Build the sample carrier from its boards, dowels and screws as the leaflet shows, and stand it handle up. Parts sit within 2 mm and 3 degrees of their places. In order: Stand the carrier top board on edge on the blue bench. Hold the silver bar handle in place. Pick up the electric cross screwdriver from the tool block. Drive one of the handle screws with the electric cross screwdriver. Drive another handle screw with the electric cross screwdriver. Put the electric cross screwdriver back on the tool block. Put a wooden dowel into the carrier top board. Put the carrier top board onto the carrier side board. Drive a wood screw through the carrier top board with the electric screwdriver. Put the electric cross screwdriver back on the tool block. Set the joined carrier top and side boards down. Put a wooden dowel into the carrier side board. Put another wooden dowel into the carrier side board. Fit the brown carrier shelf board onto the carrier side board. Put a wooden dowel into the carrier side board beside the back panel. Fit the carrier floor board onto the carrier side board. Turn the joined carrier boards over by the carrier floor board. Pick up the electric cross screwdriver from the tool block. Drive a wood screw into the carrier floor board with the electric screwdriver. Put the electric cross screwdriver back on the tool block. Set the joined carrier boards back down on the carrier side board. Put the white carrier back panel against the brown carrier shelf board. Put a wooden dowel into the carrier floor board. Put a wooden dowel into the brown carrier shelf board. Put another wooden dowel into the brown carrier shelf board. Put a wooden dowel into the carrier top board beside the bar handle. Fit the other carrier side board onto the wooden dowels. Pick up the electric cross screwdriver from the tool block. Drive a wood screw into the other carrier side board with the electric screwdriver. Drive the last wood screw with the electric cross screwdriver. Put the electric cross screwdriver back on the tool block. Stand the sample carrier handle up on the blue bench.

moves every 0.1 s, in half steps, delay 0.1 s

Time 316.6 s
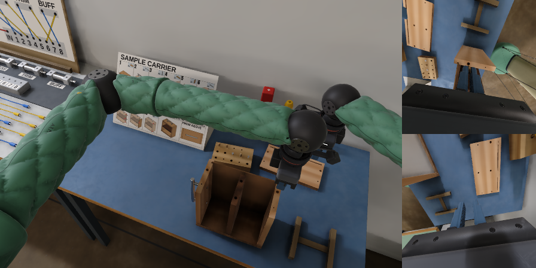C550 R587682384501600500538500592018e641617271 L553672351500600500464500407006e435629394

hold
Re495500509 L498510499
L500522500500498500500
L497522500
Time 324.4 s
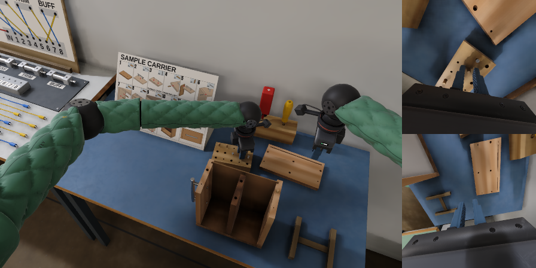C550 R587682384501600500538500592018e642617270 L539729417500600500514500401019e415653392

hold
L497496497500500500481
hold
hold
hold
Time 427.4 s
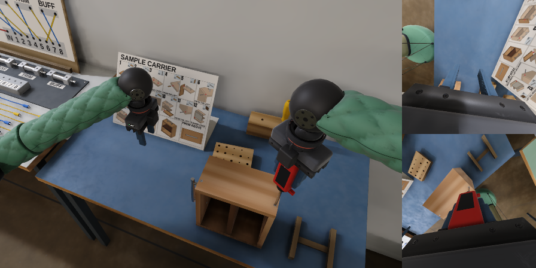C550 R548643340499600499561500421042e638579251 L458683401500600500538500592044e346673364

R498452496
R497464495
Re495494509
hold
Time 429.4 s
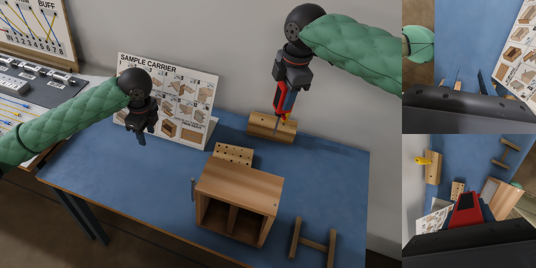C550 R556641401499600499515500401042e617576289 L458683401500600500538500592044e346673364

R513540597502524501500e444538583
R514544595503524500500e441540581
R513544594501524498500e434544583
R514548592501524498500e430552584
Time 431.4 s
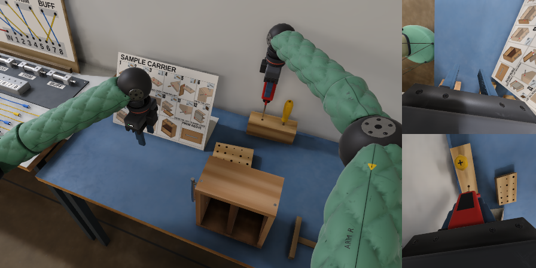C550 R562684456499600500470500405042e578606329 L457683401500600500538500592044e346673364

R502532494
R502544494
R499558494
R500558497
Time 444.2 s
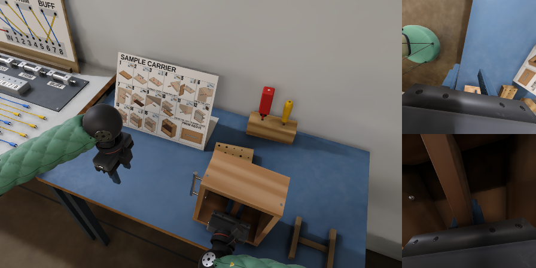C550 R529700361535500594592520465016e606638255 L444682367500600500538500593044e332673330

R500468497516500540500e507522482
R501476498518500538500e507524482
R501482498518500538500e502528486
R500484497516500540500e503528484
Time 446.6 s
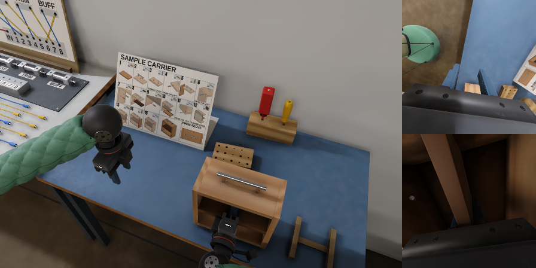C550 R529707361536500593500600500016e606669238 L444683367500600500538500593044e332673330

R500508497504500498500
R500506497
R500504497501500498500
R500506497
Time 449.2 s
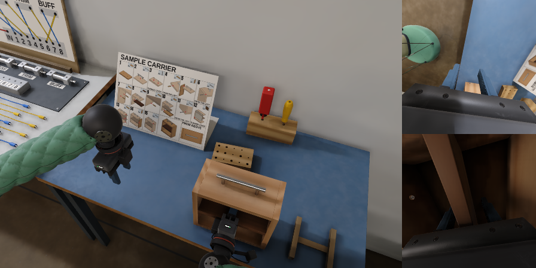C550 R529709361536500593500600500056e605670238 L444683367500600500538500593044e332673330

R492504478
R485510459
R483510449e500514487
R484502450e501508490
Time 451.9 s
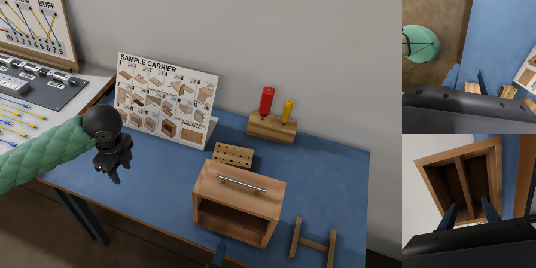C550 R516711328536500593500600500056e607678226 L444683367500600500538500593044e333673330

done
